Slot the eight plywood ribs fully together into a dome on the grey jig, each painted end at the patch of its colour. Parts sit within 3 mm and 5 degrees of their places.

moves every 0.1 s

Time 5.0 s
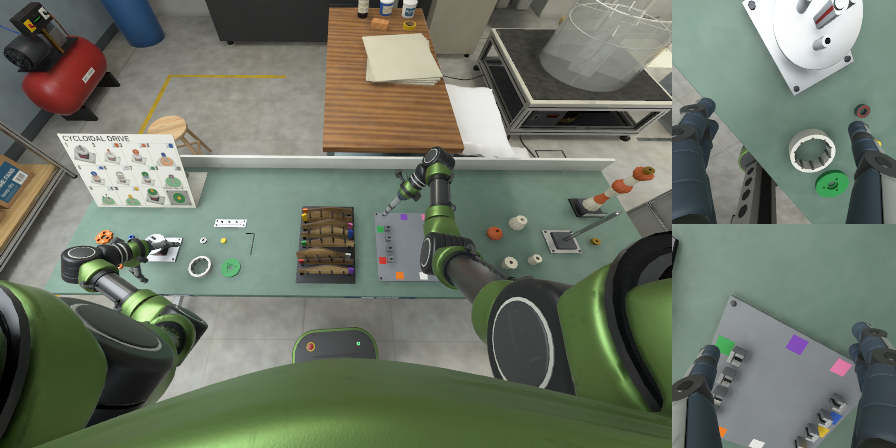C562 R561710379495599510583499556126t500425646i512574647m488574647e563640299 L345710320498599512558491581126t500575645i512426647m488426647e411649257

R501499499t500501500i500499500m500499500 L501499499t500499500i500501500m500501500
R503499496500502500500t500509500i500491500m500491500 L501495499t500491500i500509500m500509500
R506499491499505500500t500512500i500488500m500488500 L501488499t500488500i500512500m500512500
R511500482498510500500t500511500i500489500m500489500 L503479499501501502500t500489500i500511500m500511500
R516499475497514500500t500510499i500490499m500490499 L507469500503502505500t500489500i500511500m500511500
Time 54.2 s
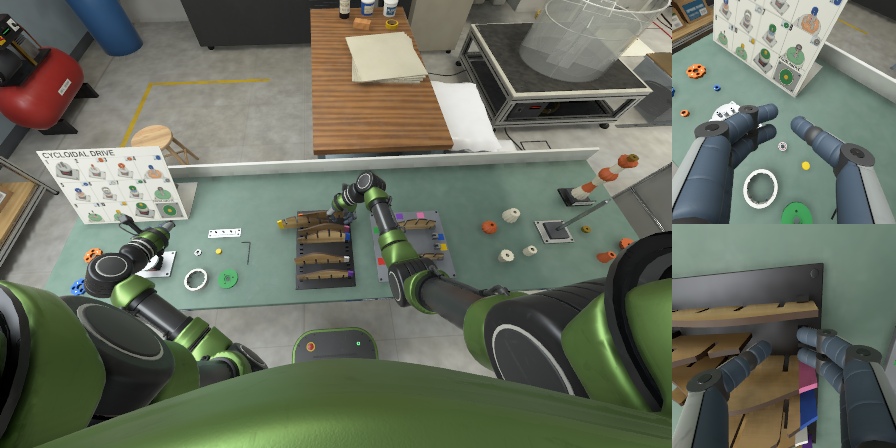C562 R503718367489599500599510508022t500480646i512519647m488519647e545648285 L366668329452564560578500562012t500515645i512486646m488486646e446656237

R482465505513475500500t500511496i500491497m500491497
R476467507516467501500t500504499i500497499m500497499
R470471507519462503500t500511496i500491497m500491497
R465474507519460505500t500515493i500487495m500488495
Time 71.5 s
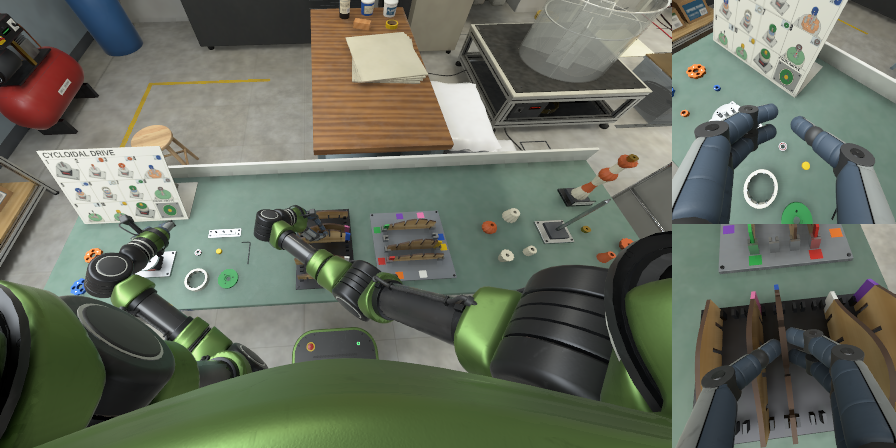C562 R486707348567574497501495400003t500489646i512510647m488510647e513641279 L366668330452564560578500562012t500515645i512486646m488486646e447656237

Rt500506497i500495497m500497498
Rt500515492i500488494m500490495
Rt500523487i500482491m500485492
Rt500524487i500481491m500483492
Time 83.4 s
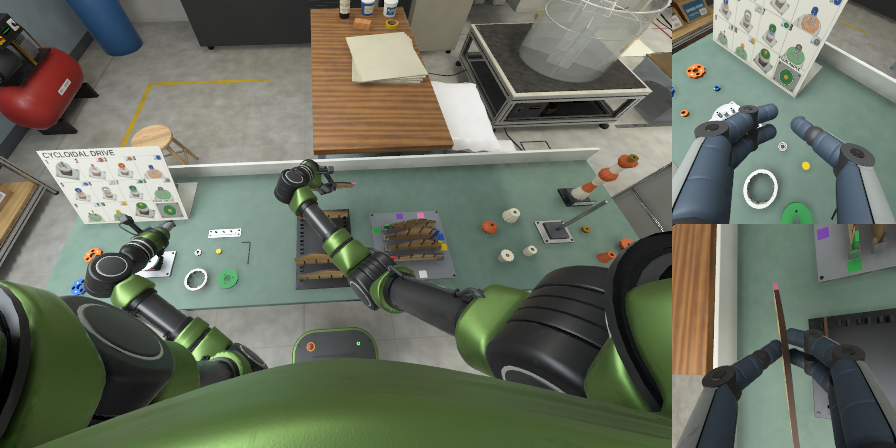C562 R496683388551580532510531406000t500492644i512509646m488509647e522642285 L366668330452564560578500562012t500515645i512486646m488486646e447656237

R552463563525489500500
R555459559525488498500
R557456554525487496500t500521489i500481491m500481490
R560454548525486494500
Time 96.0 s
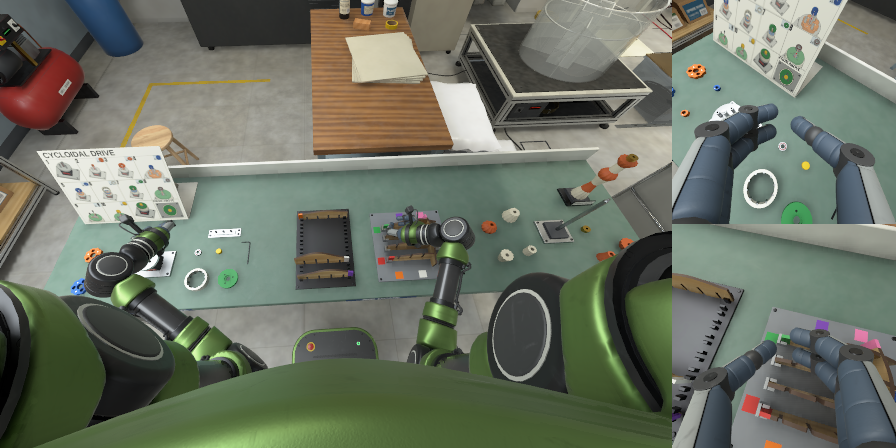C562 R547693349476572565591493541014t500484645i512514646m488515647e550656238 L366668330452564560578500562012t500515645i512486646m488486646e446657238

R415495501502470503500
R415495500502470503500
R415495501502470503500
R414496501502470503500
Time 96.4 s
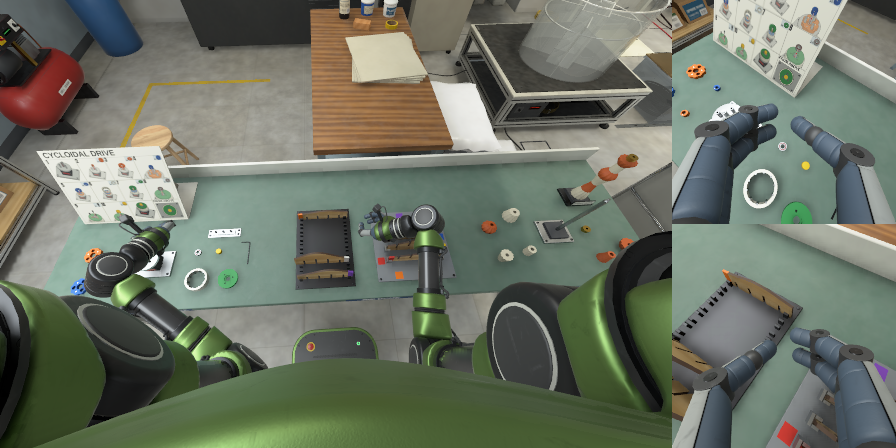C562 R521692350455570556574494567014t500484645i512514646m488515647e553657243 L366668330452564560578500562012t500515645i512486646m488486646e446657238

R414495502502470503500
R413495502501471503500
R414495502501471503500
R413495502501470503500
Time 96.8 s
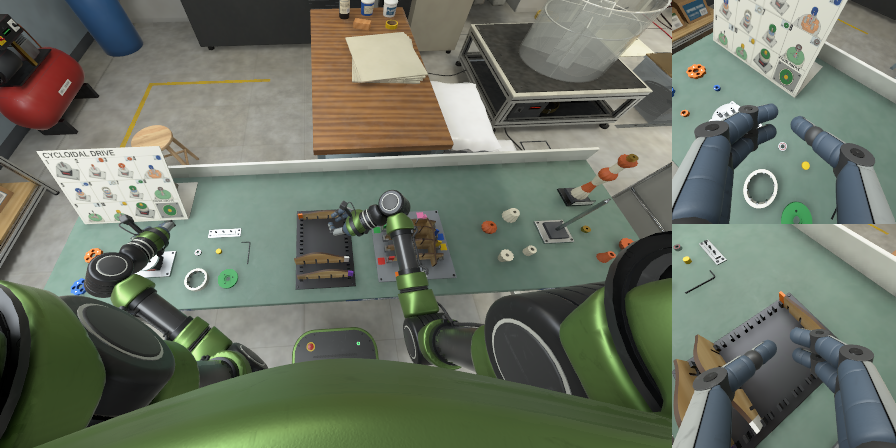C562 R494691350439568540550494586014t500484645i512514646m488515647e552656256 L366668330452564560578500562012t500515645i512486646m488486646e446656238

R413495502501470503500
R413494502500470503500
R415494502500471503500
R422494502500474503500
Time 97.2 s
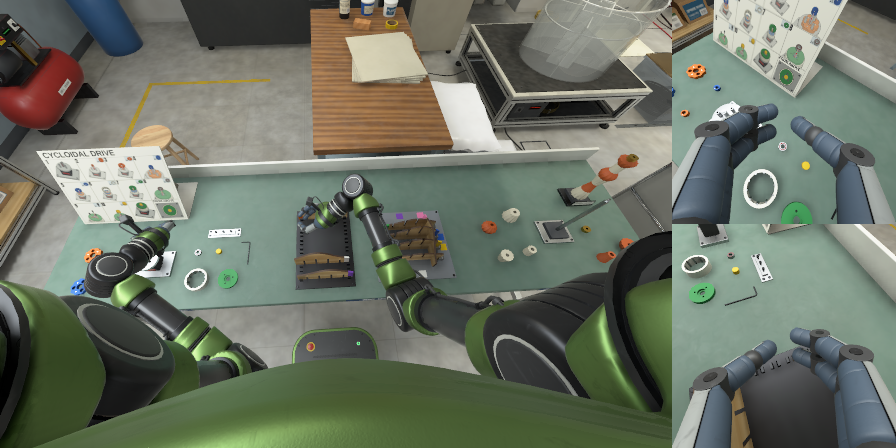C562 R467690351427566519521495598014t500484645i512514646m488515647e543652274 L366668330452564560578500562012t500515645i512486646m488486646e446656238

R431495501500477503500
R445496500500481502500
R460496500500486501500
R476497499500491501500
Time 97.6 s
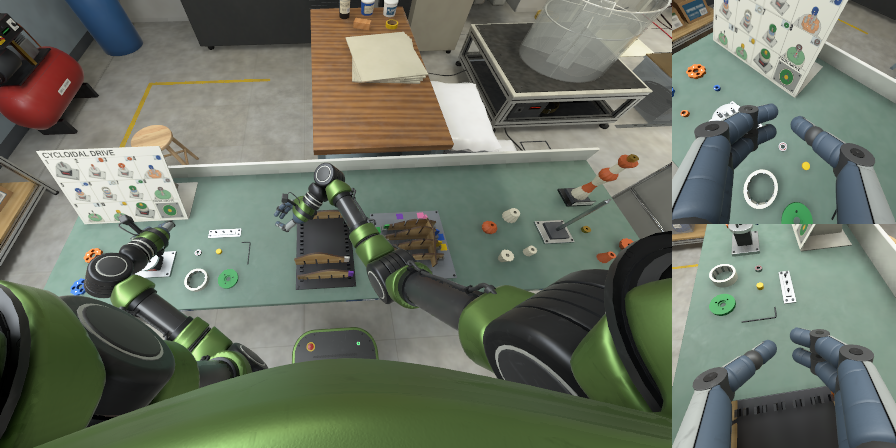C562 R450689351424565504501495600014t500484645i512514646m488515647e533644288 L366668329452564560578500562012t500515645i512486646m488486646e447656237

hold
hold
hold
hold
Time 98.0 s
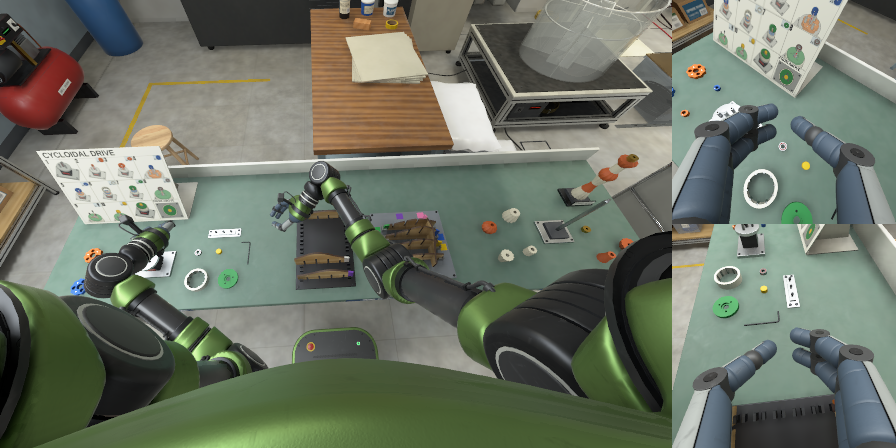C562 R448688350423564502498495600014t500484645i512514646m488515647e530642291 L366668329452564560578500562012t500515645i512486646m488486646e447656237

hold
hold
hold
hold
R502499500
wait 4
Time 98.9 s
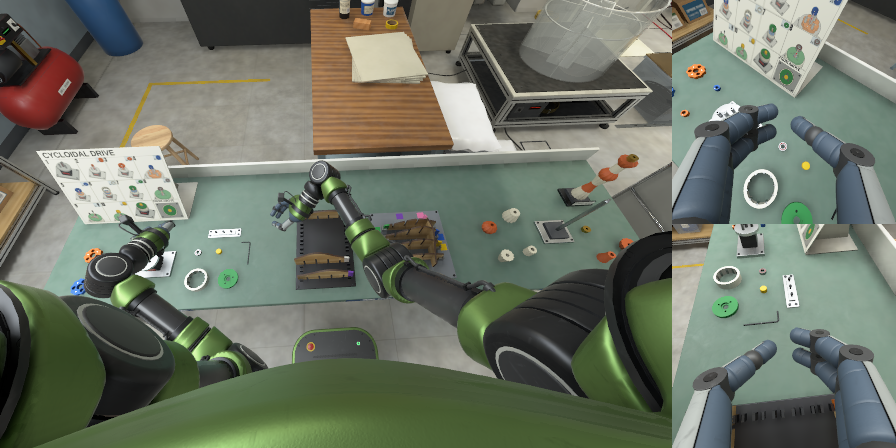C562 R448688351423564502499495600014t500484645i512514646m488515647e530642291 L366668329452564560578500562012t500515645i512486646m488486646e446656237

B495494500
B487483500
B478471501
B471461501
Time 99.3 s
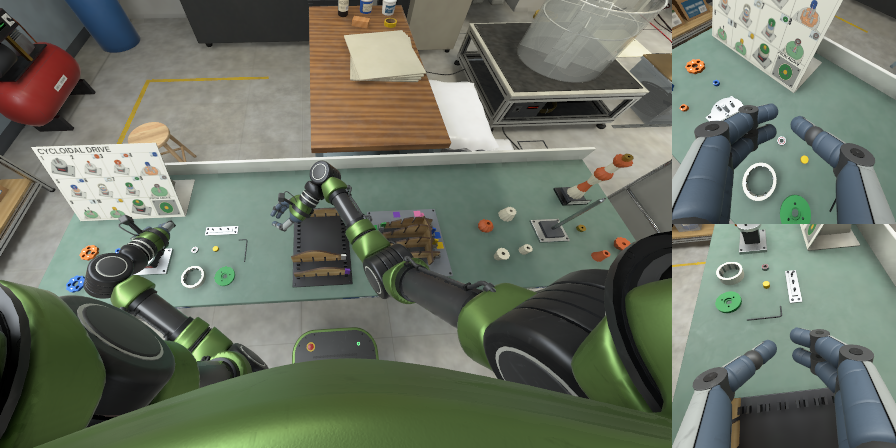C562 R450689350424565502499496600014t500484645i512514646m488515647e534642288 L368669328453565560578500562012t500515645i512486646m488486646e450656235

B465455500
B463452500
B464453500
B467457501
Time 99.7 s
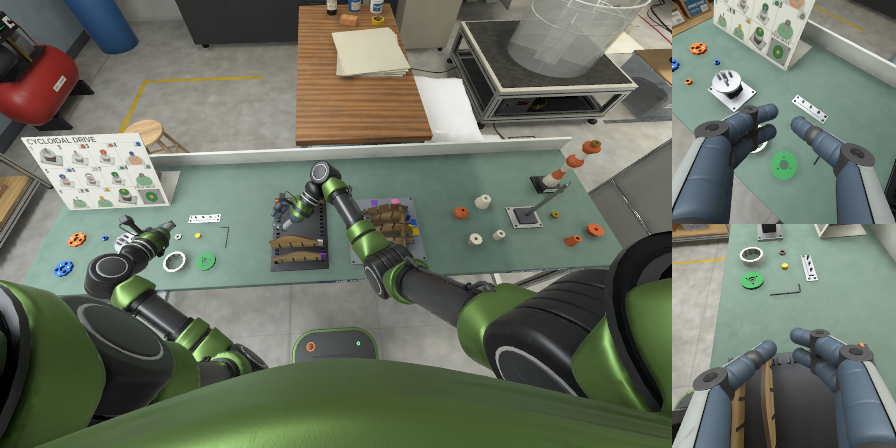C562 R447688351423564502499495600014t500484645i512514646m488515647e529642292 L366667330452564560578500562012t500515645i512486646m488486646e445657238

B473464501
B481474501
B490486500
hold
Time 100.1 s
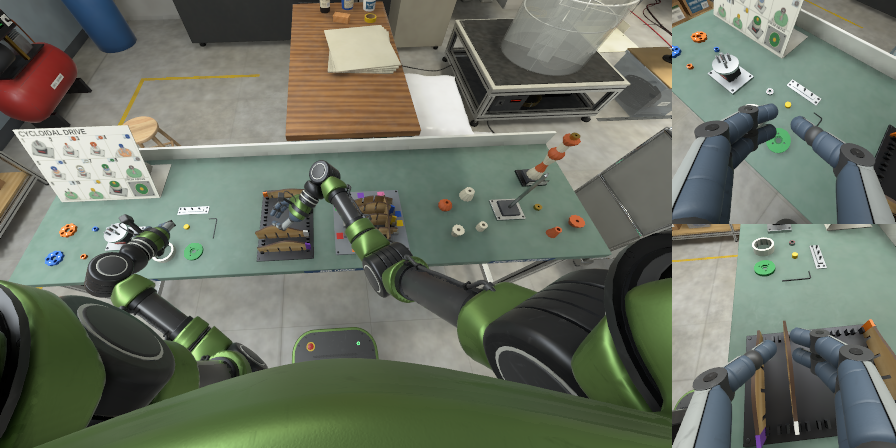C562 R447688352423564502499495600014t500484645i512514646m488515647e529642292 L365667330452564560578500562012t500515645i512486646m488486646e445657239

hold
hold
hold
hold
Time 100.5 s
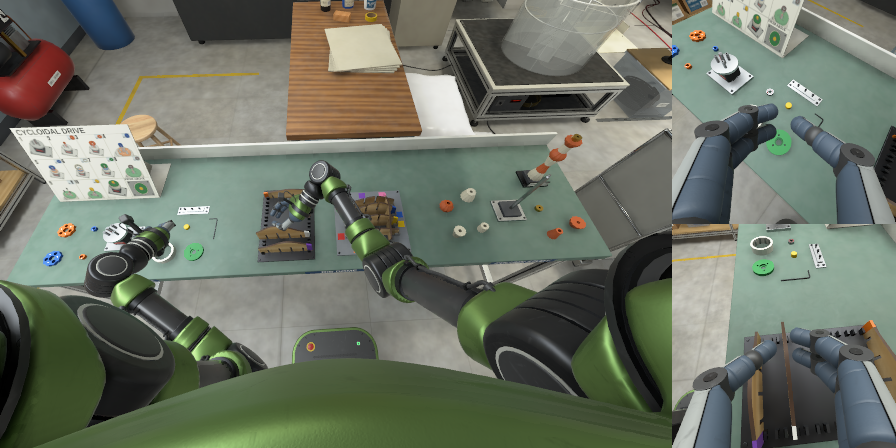C562 R448689351423564502499496600014t500484645i512514646m488515647e531642291 L366668330453565560578500562012t500515645i512486646m488486646e447656237

hold
hold
hold
hold
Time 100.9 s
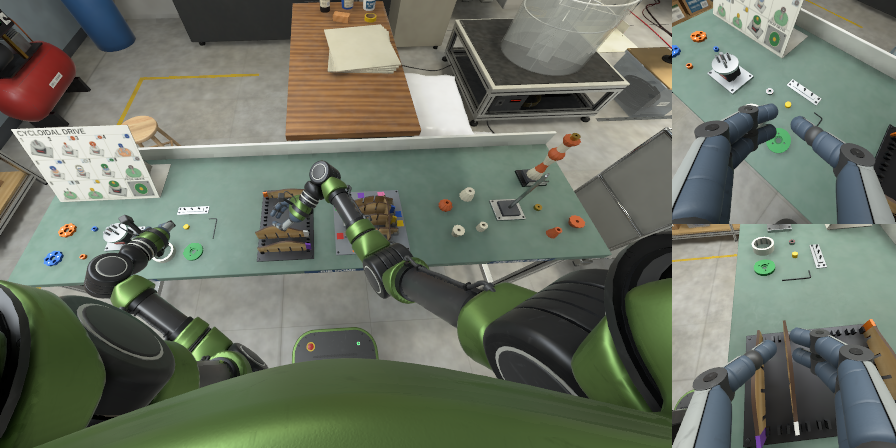C562 R448688351423564502499495600014t500484645i512514646m488515647e530642291 L366667330452564560578500562012t500515645i512486646m488486646e446656238

hold
hold
hold
hold
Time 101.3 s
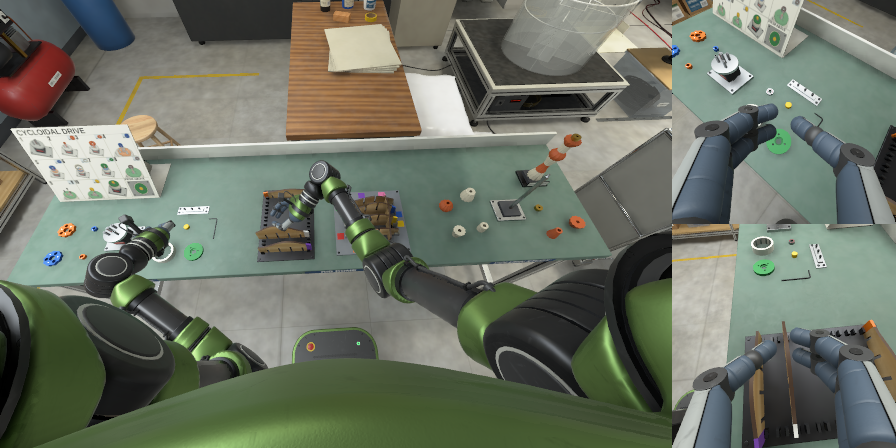C562 R448689351423564502499495600014t500484645i512514646m488515647e531642291 L366668329453564560578500562012t500515645i512486646m488486646e447656237

R503508500
R503518502
R503530504500501500500
R503537504
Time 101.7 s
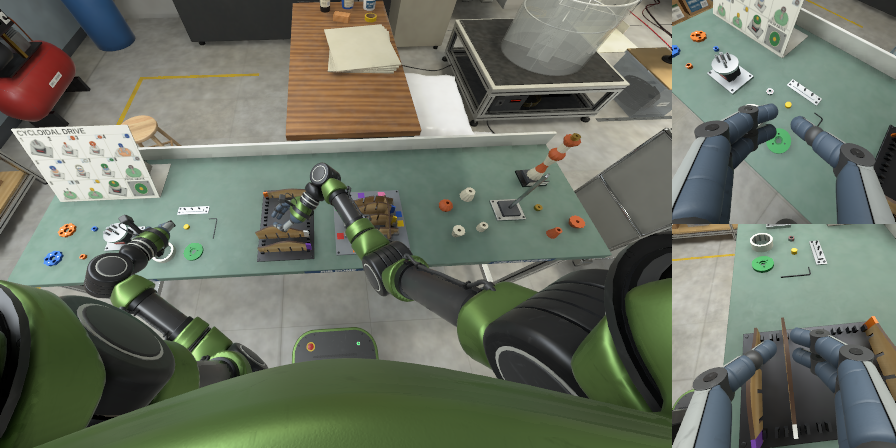C562 R448693352423564502499496600014t500484645i512514646m488515647e530641292 L366668330452564560578500562012t500515645i512486646m488486646e446656238

R503538503
R503533501t500504500i500496500m500495499
R503527500t500505500m500494499
R502520499t500505500i500496500m500494500
